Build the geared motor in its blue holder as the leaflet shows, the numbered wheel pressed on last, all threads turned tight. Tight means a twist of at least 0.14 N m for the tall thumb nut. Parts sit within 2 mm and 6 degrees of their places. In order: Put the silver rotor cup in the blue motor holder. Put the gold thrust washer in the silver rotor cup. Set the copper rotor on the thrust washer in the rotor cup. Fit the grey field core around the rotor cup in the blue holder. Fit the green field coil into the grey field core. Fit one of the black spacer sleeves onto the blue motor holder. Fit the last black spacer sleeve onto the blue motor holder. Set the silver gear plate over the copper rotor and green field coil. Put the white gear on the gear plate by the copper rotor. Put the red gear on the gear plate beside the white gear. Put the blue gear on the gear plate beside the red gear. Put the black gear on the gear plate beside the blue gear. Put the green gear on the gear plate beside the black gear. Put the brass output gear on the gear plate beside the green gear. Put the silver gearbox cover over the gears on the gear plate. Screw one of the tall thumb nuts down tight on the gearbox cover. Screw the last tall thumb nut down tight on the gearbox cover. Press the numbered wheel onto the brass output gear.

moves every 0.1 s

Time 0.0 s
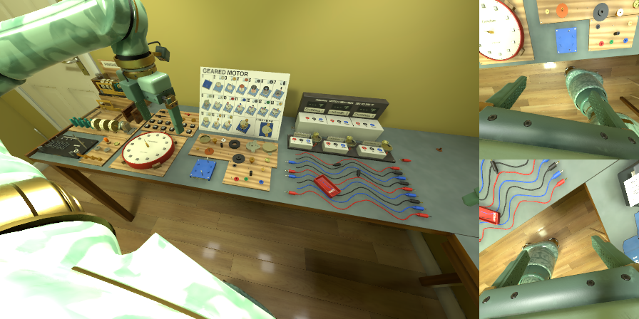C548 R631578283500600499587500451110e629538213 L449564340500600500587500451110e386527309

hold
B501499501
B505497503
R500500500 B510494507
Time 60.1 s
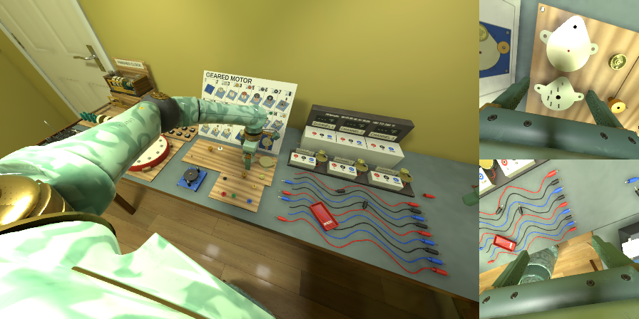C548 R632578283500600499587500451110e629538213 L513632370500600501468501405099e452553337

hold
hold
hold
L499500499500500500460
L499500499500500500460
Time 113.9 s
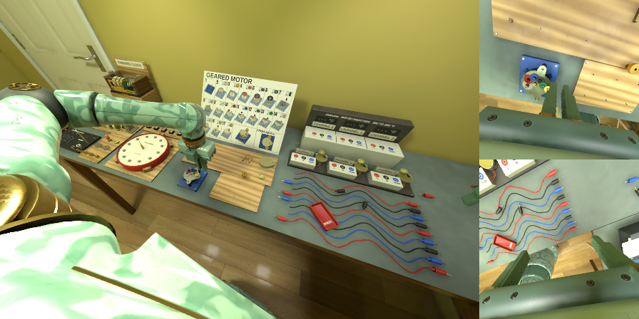C548 R632578283500600499587499451110e629538213 L468617346500600500594500467024e402542324

L550498515501500500540
L552499515501500500535
L552499516
L553500515
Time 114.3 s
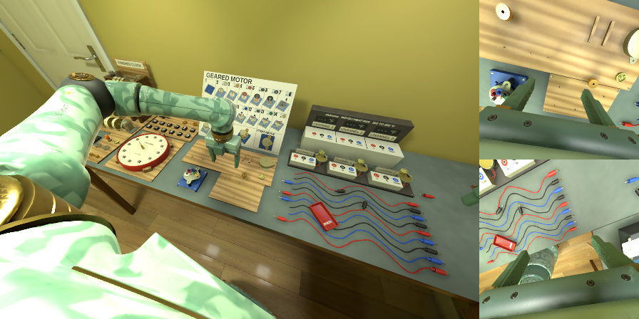C548 R632578283500600499587499451110e629538213 L489616353499600500594501467082e422542334

L553500515
L553499515
L552499516
L552500516
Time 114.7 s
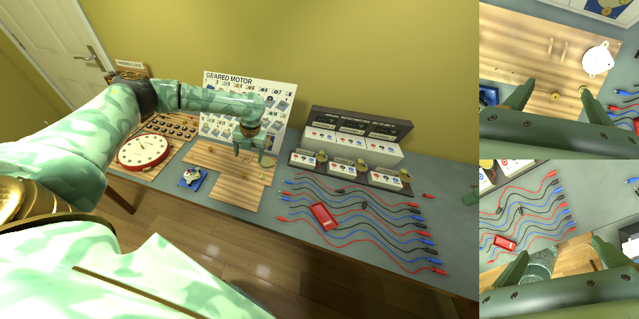C548 R632578283500600499587499451110e629538213 L511616359500600500594501467082e444543338

L549500515
L544500513
L532506509
L515517505
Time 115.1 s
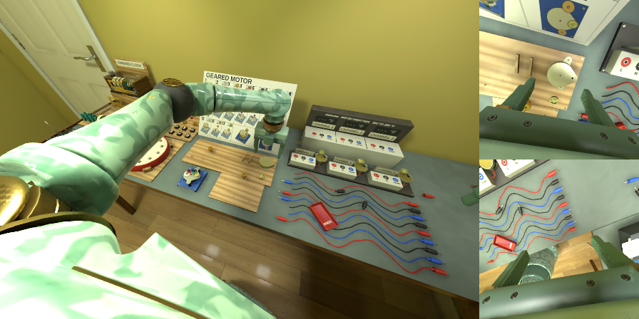C548 R632578283500600499587499451110e629538213 L529617364499600500594500467082e464546336

L504522502
L499519501
L499512500
hold
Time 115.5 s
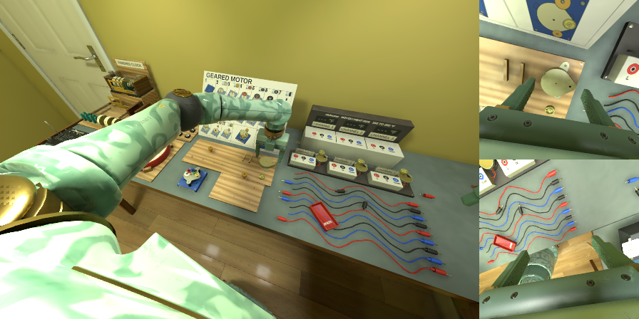C548 R632578283500600499587500451110e629538213 L530625365500600500594500467082e466551335

hold
hold
L500500500
hold
L500503499
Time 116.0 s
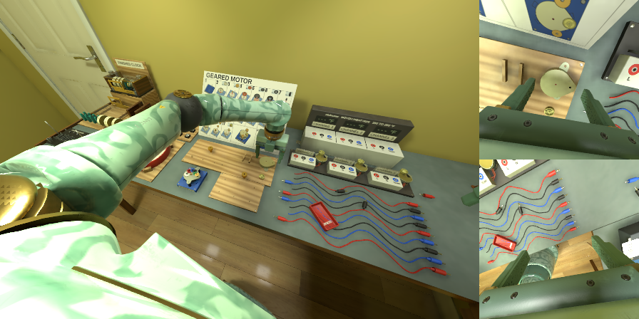C548 R632578283500600499587500451110e629538213 L530625365500600501594500467082e466551335

L499508500
L498512500500501500500
L499513500
L500510499
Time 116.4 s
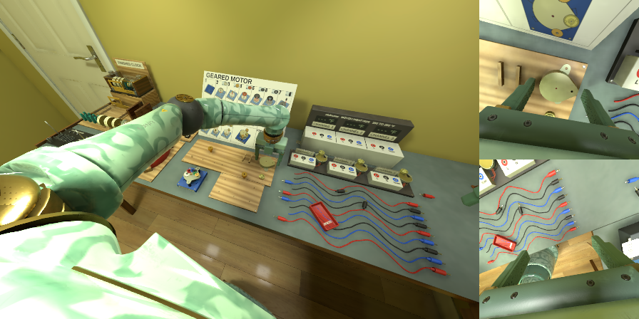C548 R632578283500600499587500451110e629538213 L530630365500600500594500466082e467554334

L500505499
L499502500
hold
hold
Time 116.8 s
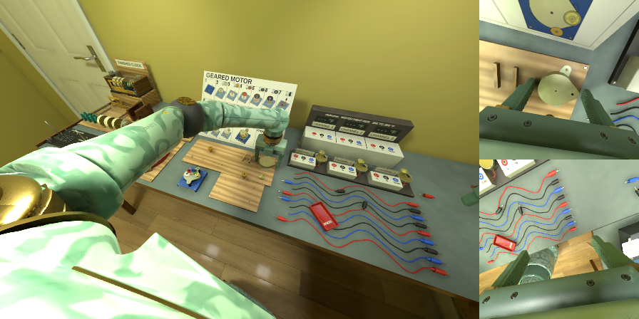C548 R632578283500600499587500451110e629538213 L530631365500600501594500466082e467555334

L500499500500500500460
L500499500500500500460
L500499499500500500460
L500499499500500500490
L499499500500500500490
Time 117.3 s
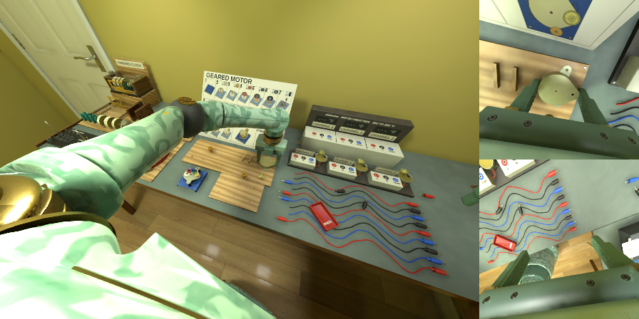C548 R632578283500600499587500451110e629538213 L530631365500600500594500466067e467555334

L499499500500500499490
hold
L500500499500500500500
hold
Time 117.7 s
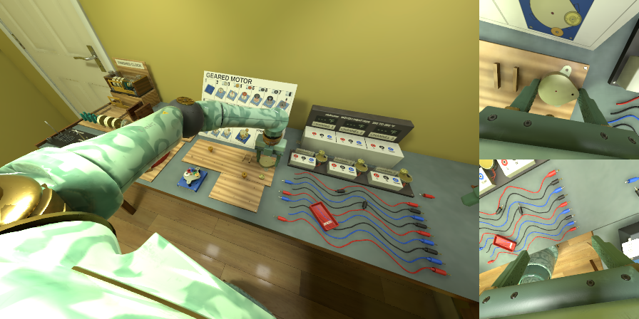C548 R632578283500600499587500451110e629538213 L530631365501600500594500466067e467555334

hold
hold
L500493500
L498486500
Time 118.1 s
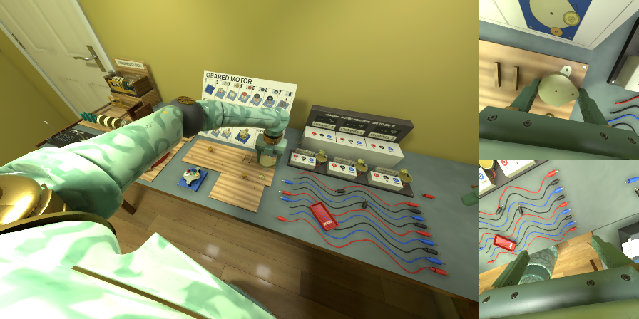C548 R632578283500600499587500451110e629538213 L530630365500600500594500466067e467554334

L493474498
L485467495e477476509
L470468492
L457475489
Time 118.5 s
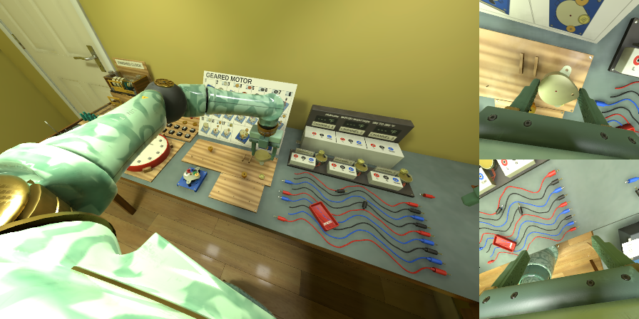C548 R632578283500600499587500451110e629538213 L521618363501600501594500466067e457546338

L449484486
L447491485
L446496485
L445498485
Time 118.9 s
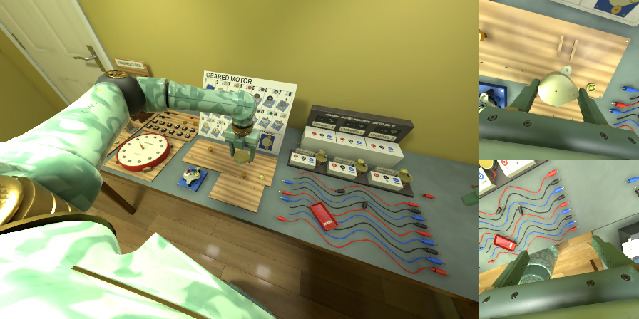C548 R632578283500600499587500451110e629538213 L500614357501600501594500466067e434542338

L445500485
L446500485
L446500485
L446499485
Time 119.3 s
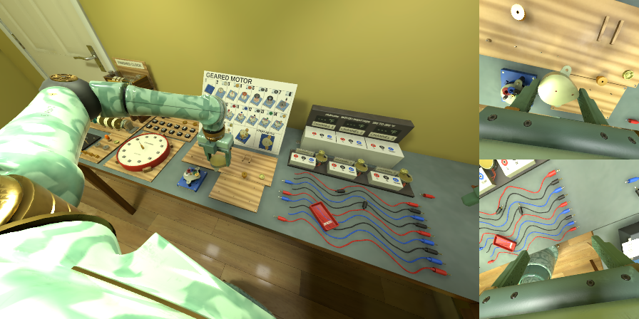C548 R632578283500600499587500451110e629538213 L478614351501600501594500466067e413541331

L446500485
L447500485
L454502487
L463505490
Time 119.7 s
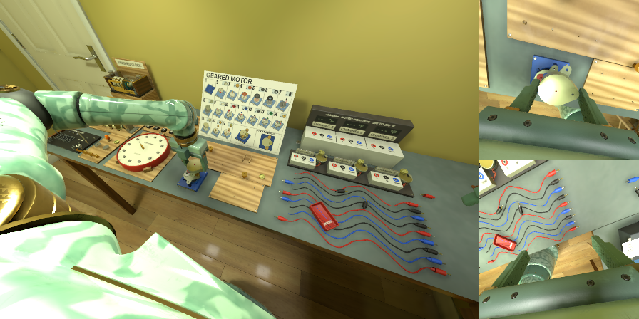C548 R632578283500600499587500451110e630538213 L458615346501600501594500466067e395541319

L478509494
L491512498
hold
L500503500
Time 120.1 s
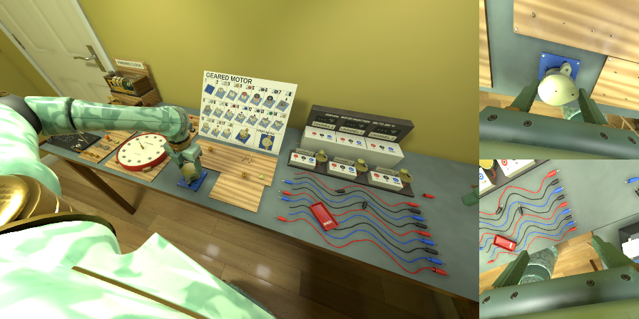C548 R632578283500600499587500451110e629538213 L454619345500600500594500466067e391542315

hold
hold
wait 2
L500500499
L500502499
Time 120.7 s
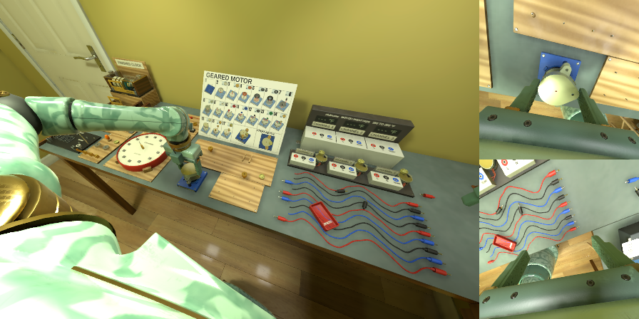C548 R632578283500600499587500451110e629538213 L454619345500600500594500466067e391542315

L500504500
L500505500
L500505500
L500505499
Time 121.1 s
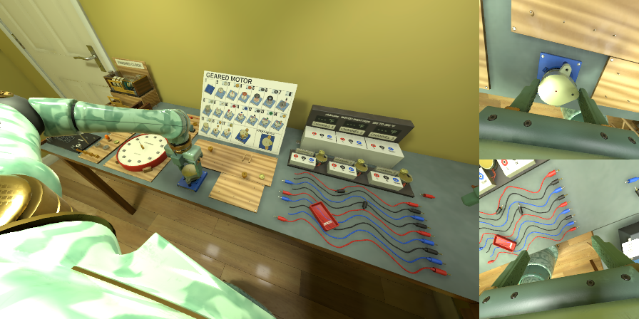C548 R632578283500600499587500451110e629538213 L454621345500600500594500466067e392543316

L500505499
L500505499
L500504500
L500502500
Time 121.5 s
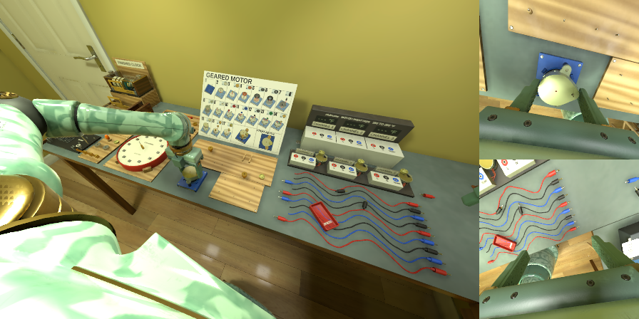C548 R632578283500600499587500451110e629538213 L454623345500600500594500466067e392543316

hold
hold
L500500500500500500510
L500500500500500500506
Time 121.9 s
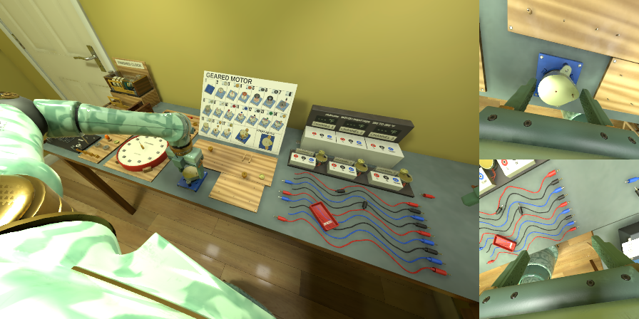C548 R632578283500600499587500451110e629538213 L454624345500600500594500466074e392543316

hold
hold
L499496500
L499491500
L502485507500494500500
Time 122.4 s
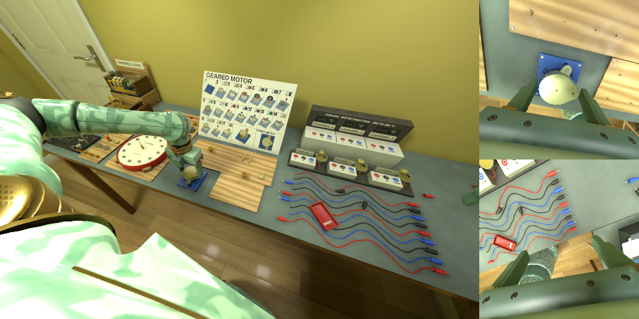C548 R632578283500600499587500451110e629538213 L454622345500600500594500466073e392543316

L507481519500485500500
L512484534500476500500
L515491545500469500500e527495523
L516500551500466500463
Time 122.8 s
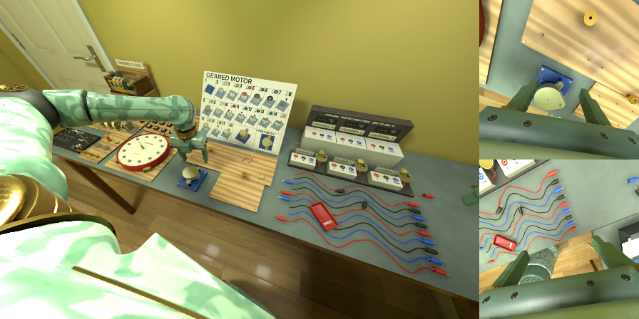C548 R632578283500600499587499451110e629538213 L458616357500600500600500496073e398541322

L517505553501464500500
L516512549501471500500
L514517543501485500500
L510518533
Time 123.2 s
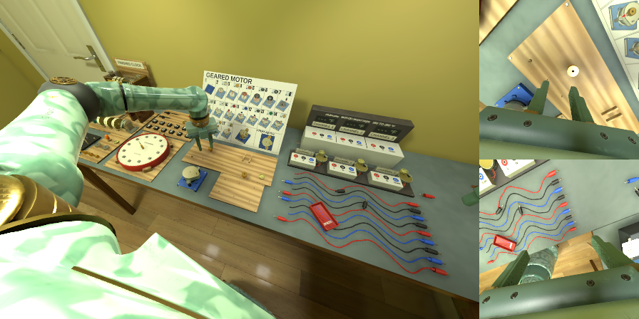C548 R632578283500600499587499451110e629538213 L464620377500600500594500535036e413543331

L507514521
L503509511501500500500
hold
hold
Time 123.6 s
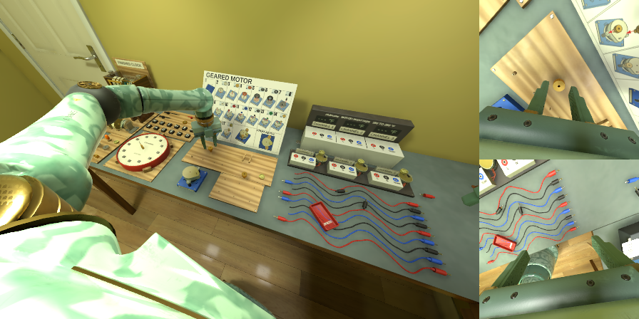C548 R632578283500600499587500451110e629538213 L466625384500600500594500535036e419546333

hold
L500500500
L500501500500499500500
L500504500500491500500
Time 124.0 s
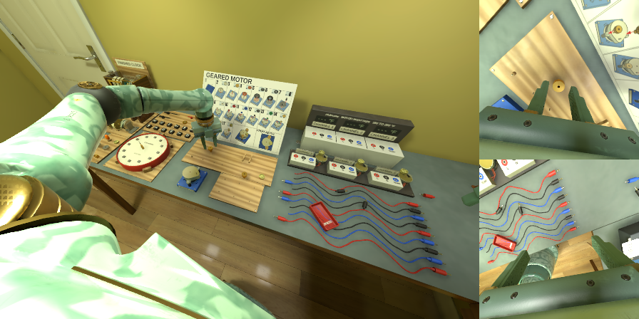C548 R632578283500600499587500451110e629538213 L466625384500600501593500537036e419546333

L499507500500484500500
L499508499500487500500
L500507499500494500500
L500505500
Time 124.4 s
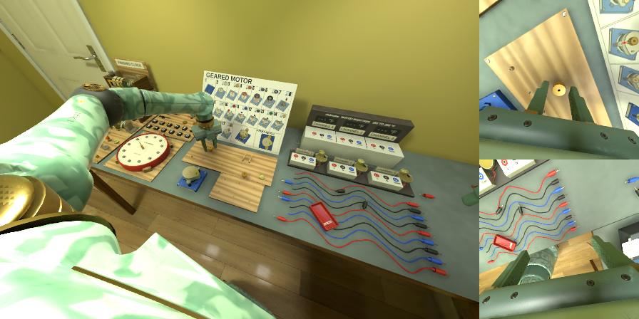C548 R632578283500600499587500451110e629538213 L466628384500600500586500550036e420547334

L500503500500500500464
hold
hold
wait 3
L500493499
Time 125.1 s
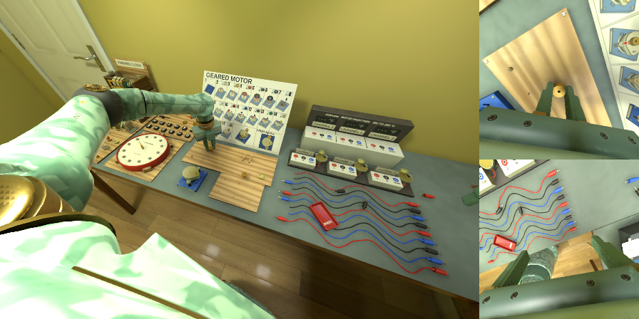C548 R632578283500600499587500451110e629538213 L466629384500600500586500550020e421547334

L499485498
L498472494
L496463486500497500500
L492465471500486500500e473479489
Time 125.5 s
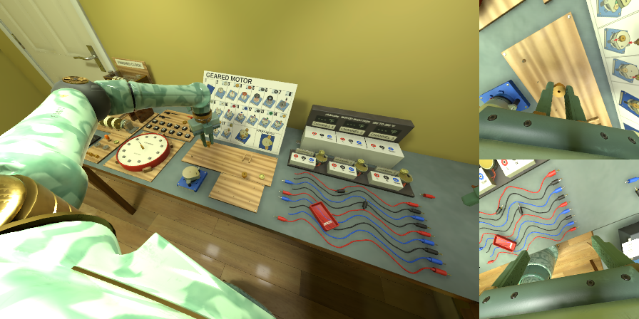C548 R632578283500600499587500451110e629538213 L465617380500600501585499553020e416543332

L488475456500475500500
L485487447499471500500
L484496446499471500500
L487504455499476500500
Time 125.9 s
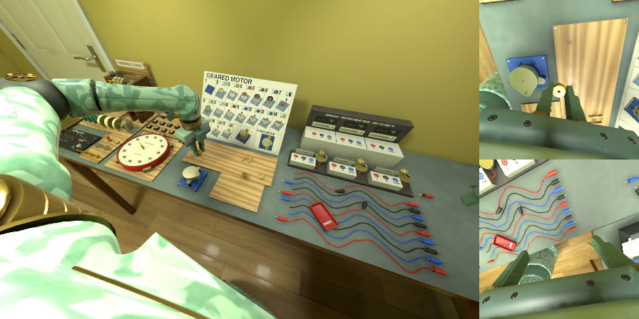C548 R632578283500600499587500451110e629538213 L460613360500600501558499582020e401538324

L491508466499482500500
L495513480499490500500
L497514491
L499509498
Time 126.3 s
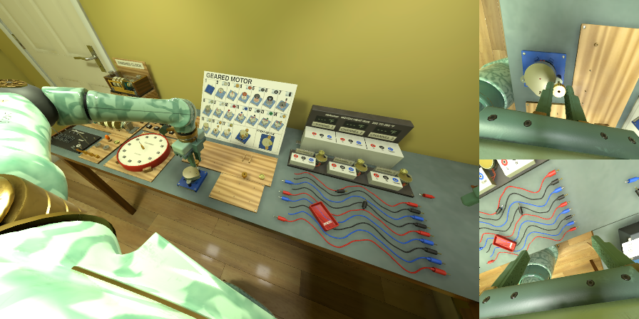C548 R632578283500600499587500451110e629538213 L458617353500600501547500588020e397540321

hold
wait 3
L500500499
L500502499
L500503499
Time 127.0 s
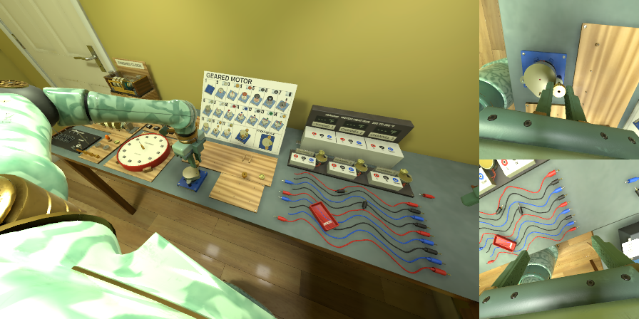C548 R632578283500600499587500451110e629538213 L458618352500600501547500588020e397540321

L500504500
L500504500
L500503500
hold
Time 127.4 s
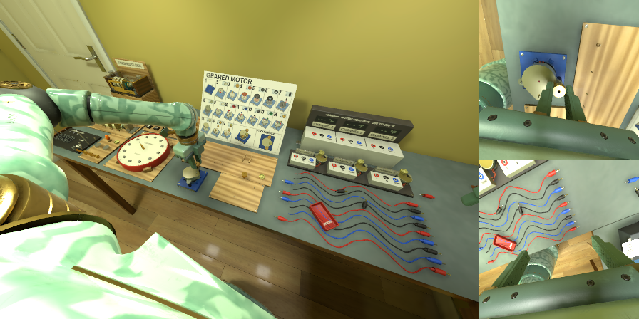C548 R632578283500600499587500451110e629538213 L458620353500600500547500588020e397541321

hold
L500501500500505500500
L500501500500512500500
L500501499500529500500
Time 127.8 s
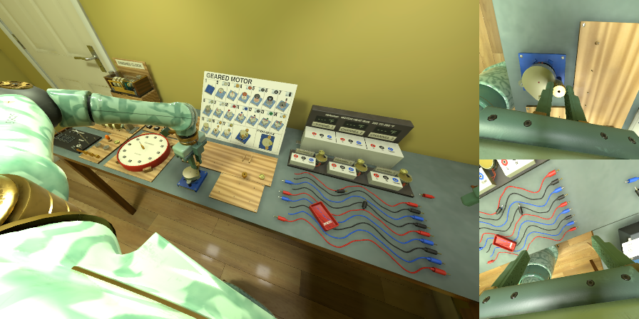C548 R632578284500600499587500451110e629538214 L458620353500600500554500584020e397541321

L500501499500546500500
L500501499500555500500
L500501499500557500500e501499501
L500501499500557500500
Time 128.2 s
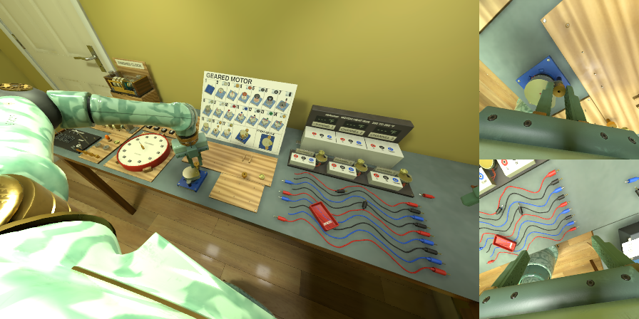C548 R632578283500600499587500451110e629538213 L458620353500600501596500529020e397541321

L500501499500555500500
L500501499500542500500
L500501499500528500500
L500501499500521500500
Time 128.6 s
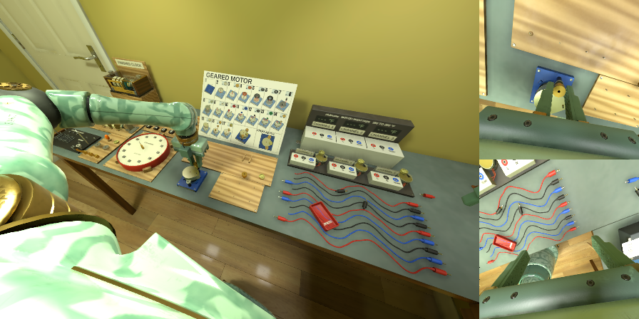C548 R632578283500600499587500451110e629538213 L458620353500600501595500469020e397541321

L500501499500519500500
L499501499500519500500
L499501499500522500500
L499501499500534500500
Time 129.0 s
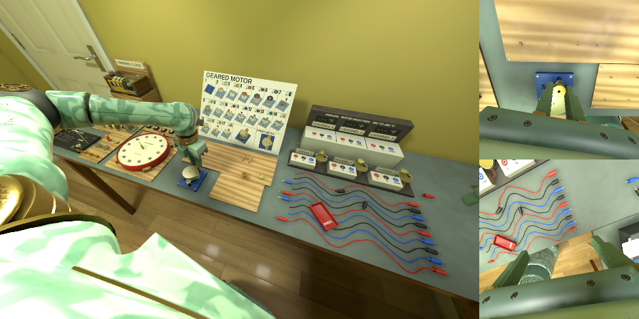C548 R632578283500600499587500451110e629538213 L458620352500600501585500448020e397542320

L499501499500547500500
L499501499500555500500
L499501500500557500500e500499500
L499501500500557501500
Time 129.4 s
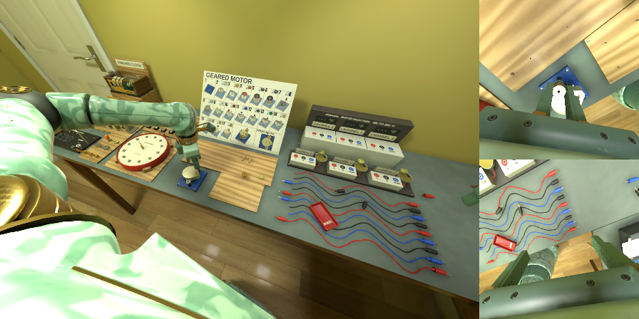C548 R632578283500600499587500451110e629538213 L458620352501600501525500403020e396542320

L499501500500557501500
L499501500500557500500
L499501500500556500500
L499501500500556500500
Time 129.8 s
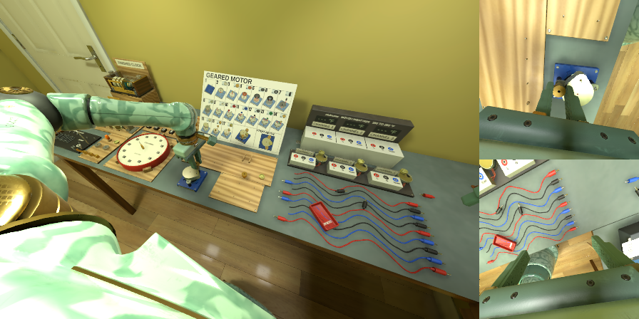C548 R632578283500600499587500451110e629538213 L458620352500600500447501415020e396543320

L499501500500554500500
L499501500500542500500
L499501500500528500500
L499501500500521500500e501497501
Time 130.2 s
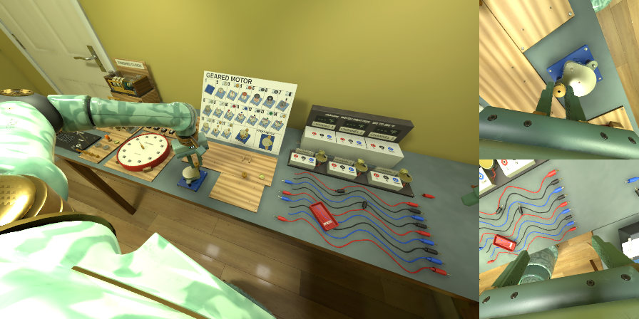C548 R632578283500600499587500451110e629538213 L458620352500600500408500460020e396544320

L499501500500519500500
L499501500500518500500
L499501500500521500500
L500501500500534500500
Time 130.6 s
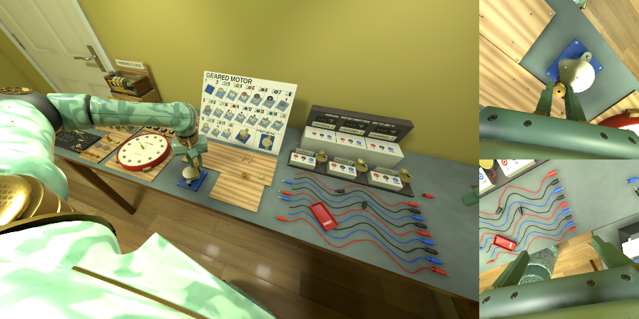C548 R632578283500600499587500451110e629538213 L458620352500600500401500487020e396543320

L500501500500547500500
L500501501500554500500
L500501500500556500500
L500501500501557500500
